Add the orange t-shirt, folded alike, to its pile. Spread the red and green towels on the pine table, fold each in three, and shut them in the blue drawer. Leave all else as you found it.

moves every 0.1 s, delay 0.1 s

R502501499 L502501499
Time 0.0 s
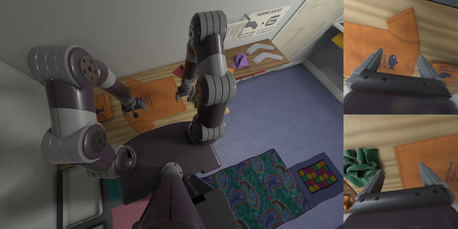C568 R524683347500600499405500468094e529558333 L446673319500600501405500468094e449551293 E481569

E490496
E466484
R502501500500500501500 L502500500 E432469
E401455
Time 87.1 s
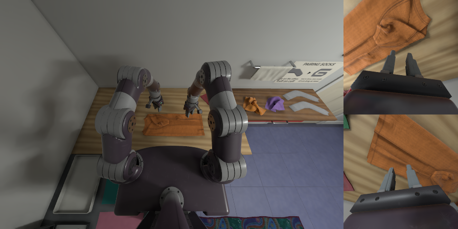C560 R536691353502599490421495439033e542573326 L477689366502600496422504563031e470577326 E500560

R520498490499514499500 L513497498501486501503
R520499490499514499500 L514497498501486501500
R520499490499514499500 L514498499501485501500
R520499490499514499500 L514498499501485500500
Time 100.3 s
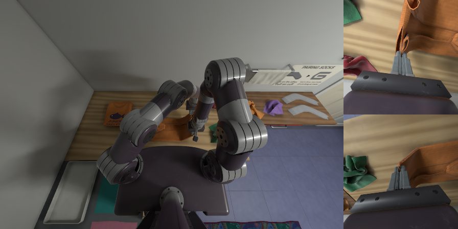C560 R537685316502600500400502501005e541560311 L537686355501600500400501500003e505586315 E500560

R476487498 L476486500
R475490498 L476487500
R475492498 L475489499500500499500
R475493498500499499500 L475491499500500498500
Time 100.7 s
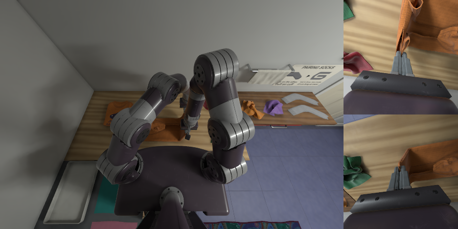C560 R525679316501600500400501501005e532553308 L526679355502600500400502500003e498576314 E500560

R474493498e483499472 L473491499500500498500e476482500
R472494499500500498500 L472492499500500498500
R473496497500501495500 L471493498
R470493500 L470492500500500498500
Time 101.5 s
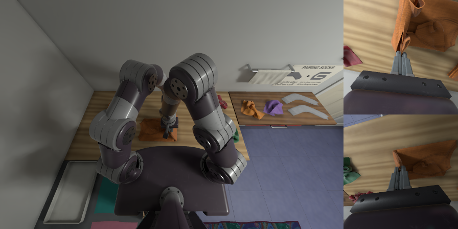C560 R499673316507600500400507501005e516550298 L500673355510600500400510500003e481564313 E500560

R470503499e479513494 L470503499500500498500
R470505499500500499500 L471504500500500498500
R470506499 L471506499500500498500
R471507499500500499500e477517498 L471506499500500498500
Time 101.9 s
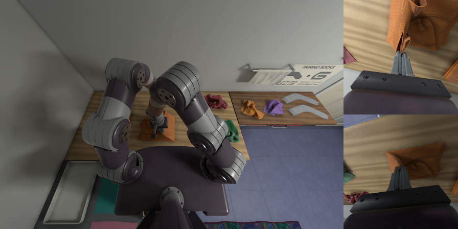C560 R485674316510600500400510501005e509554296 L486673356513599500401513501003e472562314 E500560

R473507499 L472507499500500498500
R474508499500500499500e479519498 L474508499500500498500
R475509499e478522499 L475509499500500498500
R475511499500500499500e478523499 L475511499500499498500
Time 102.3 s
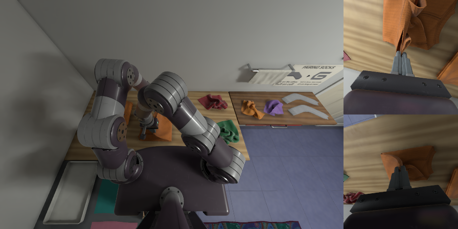C560 R473677316512599500401512501004e501560295 L473677356517598500402517501003e463563315 E500560

R475513499500500499500e477526499 L475513499500499498500
R476515499500500499500e478528499 L476515500500500498500
R477517499500500499500e479530499 L478517499500500498500
R479518499e480531499 L479517499501500498500
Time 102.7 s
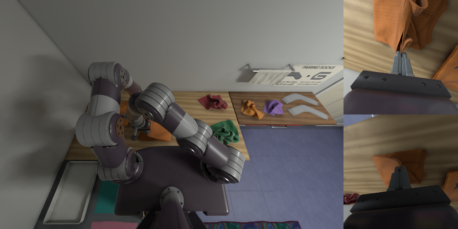C560 R461683316515599500401515501004e493569295 L462683356521598499402521500003e455567318 E500560

R482518499500500499500e482530499 L482517499501500498500
R486518499e483530499 L485518499500500498500
R489518499501499499500e486529499 L488517499
R491518499e487529499 L490517499500500499500
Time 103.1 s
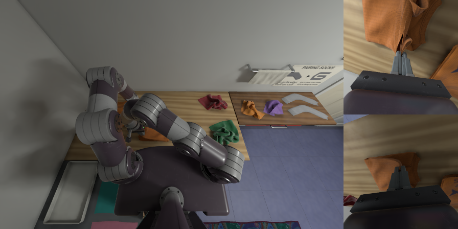C560 R453691316517599499401517501004e487580295 L454691356525597500403525500003e448574321 E500560

R492517499500500499500e489529499 L492516499501500498500
R493517498 L492517499501500498500
R493517498500500499500 L493517500500500498500
R494517499 L494517499500500498500
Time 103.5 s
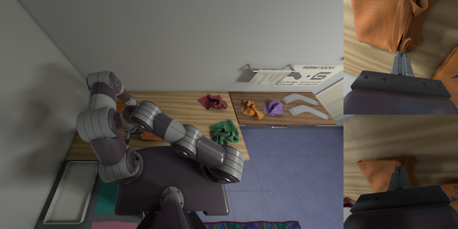C560 R449699316519598499402519501004e483589295 L449698356527596500404527501003e444580323 E500560

R496518499501500499500 L495517499500500498500
R497518499 L496518499
R498518499500500499500 L497518499501499498500
R500517498 L499517499
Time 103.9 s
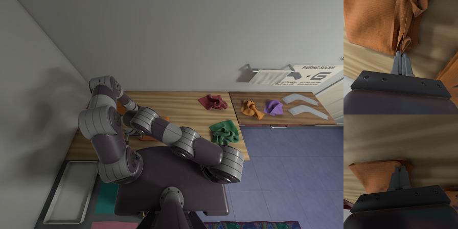C560 R446707316521598500402521501004e481599295 L447706356530595499405530500003e441588326 E500560

R501512498 L500512499500500499500
R502505499 L501505499
hold
hold
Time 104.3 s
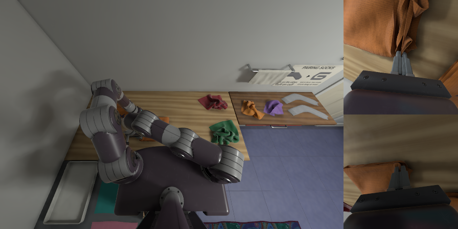C560 R446711316522598500402522501004e480605295 L446710356532595499405532500003e439593326 E500560

hold
hold
hold
L500500499
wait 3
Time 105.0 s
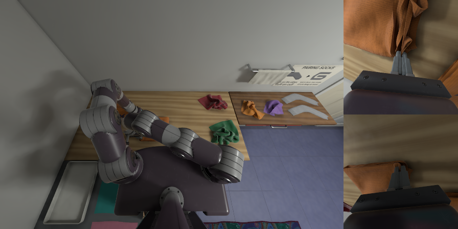C560 R446711316522598500402522501004e480605295 L446710356532595499405532500003e439593326 E500560

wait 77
R499500498500500502512 L498500499500500500513
R495500498500500506500 L494499499
R492498499500500509500 L490498499
R490496499500500510500 L488496499500500502500
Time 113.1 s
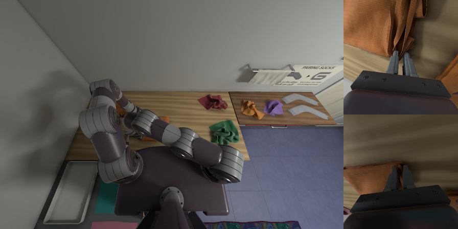C560 R444711316516599500401516501016e480603295 L444710356532595499405532500016e438593326 E500560

R492493499500500508500 L489493499500500503500
R496490499500500506500 L491490499500500504500
R499487499500500505500 L495487499500500504500
R501484499500500505508 L499484500500500504508
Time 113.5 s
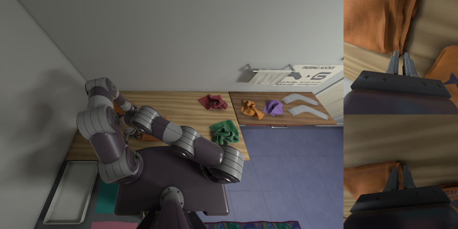C560 R440707316505600500400505501016e482598295 L439706356528596500404528500016e436590325 E500560

R509478499500500504500 L506479500500500506500
R518473498500500504505 L514475501500500508513
R527473498500500504500 L522475502500500509500
R534478498500500503505 L527478501500500509505
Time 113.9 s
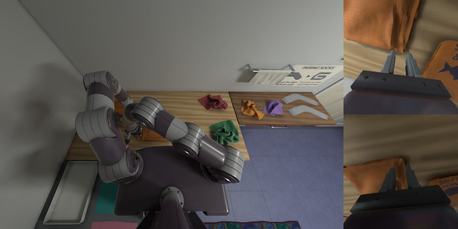C560 R445697316498600500400498501030e485585296 L443696356518598500402518500030e442580323 E500560

R537487499500500504500 L531487501500500507500
R538495498500500504505 L533495501499500504505
R541499498500500505500 L535498502499500503500
R544502497499500505505 L537499501500500503505
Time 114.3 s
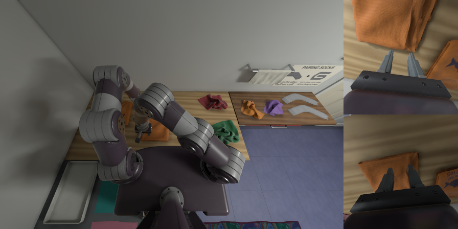C560 R460691315491600500400491501040e493572298 L456691357509600500400509500040e454573322 E500560

R543502496499499504500 L537499500500500503500
R539501497499499504505 L535499500500500503505
R537502498500500505500 L533500500500500503500
R535503496500500505503 L532500500500500503500
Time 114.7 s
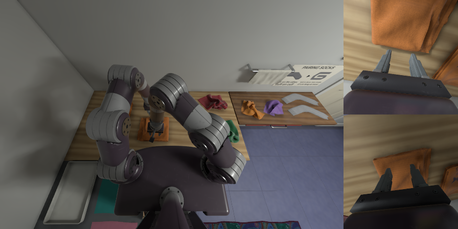C560 R476690316484599499401484501050e503567302 L471691357503600500400503500050e465573322 E500560

R531505495500500504500 L531501499500500502500
R526507496500500502503 L528504499500500502505
R522510497 L525508498500500502500
R518512498500500500500 L523511498500500502503
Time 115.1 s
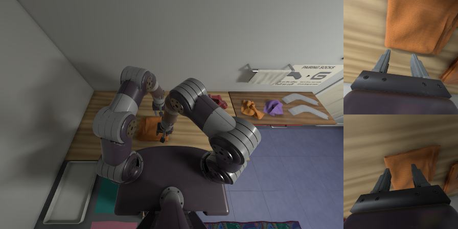C560 R487692316478598500402478501056e516569299 L483692357499600500400499500055e475575322 E500560

R515515498 L521514497500500502500
R513516499500500501500 L519515496
R509513499 L514512496501500501500
R504506498500500500503
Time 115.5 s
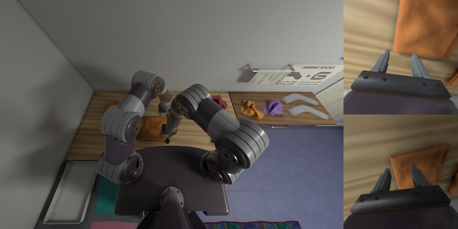C560 R492698315477597500403477501056e521575299 L492697356496600500400496500058e482580322 E500560

L502501499
hold
hold
hold
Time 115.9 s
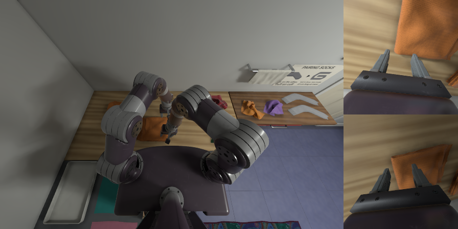C560 R492698315477597500403477501059e521576299 L493698356496600500400496500058e484581322 E500560

R503510499501500499496 L502510499500500501497
R503519499501500498493 L503518498
R502522498500500498500 L503521498500500501495
R502520499 L502520498500500501496
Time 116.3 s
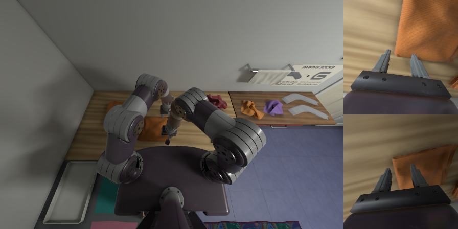C560 R492703316479598500402479501052e520579300 L493703356495600500400495500052e484585324 E500560

R502519499500500499500 L502518498
R502517499 L502516498
R502516499 L502516498
R502515499 L501514498
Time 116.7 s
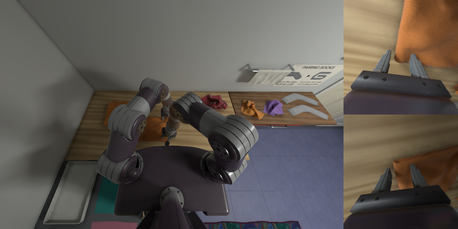C560 R493711316481598500402481501052e518587301 L494711355495600500400495500051e486591325 E500560

R501509499 L501508499
R502503498
L501502499
hold
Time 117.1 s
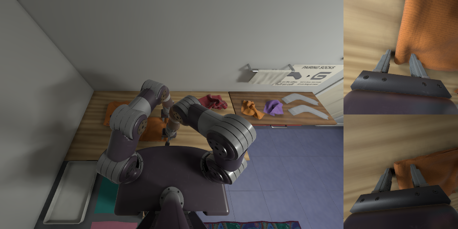C560 R493714316481598500402481501052e518591301 L494713355494600500400494500051e486594326 E500560

R501502499500500500492 L501501499500500500493
R500502499 L500501499
R500502499500500500492 L499502499500500500490
R499502498 L498502500
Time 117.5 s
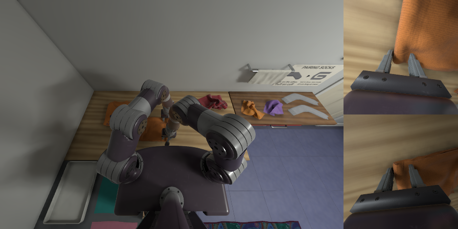C560 R492714316481598500402481501036e518591302 L493713355494600500400494500036e486594326 E500560

R499502498501500501492 L498502500500500500492
R498502499 L498502499
R498502499500500500491 L498502499500500500491
R499502498 L497502499
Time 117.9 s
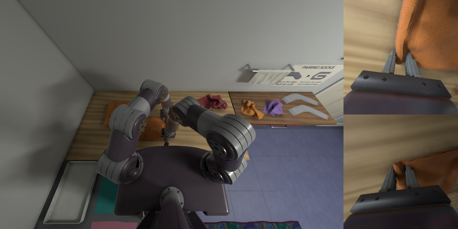C560 R491714316480598500402480501021e518591301 L492713355494600500400494500021e485594326 E500560

R499503498500500500490 L497502499500500500490
R499503498 L497502499
R499504498500500500492 L497503499500501500493
R499504498499500500492 L498503499500500500493
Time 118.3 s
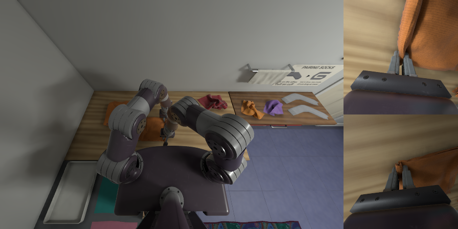C560 R489714316480598501402480501013e517591301 L490713355494600500400494500010e484594327 E500560

R500504498499500499494 L498503499500500500495
R501504498500500499494 L499503499500500500495
R501504498500500500494 L500503499500500501495
L500503499
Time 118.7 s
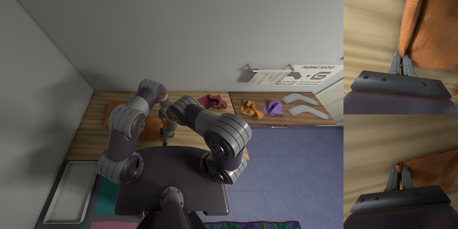C560 R489714316481598500402481501013e515591302 L490713355495600500400495500010e484594327 E500560

hold
R501503498 L499502499500500500500
R497497497500499499500 L497496499500500498500
R494489497500499498500 L494490500500499497500
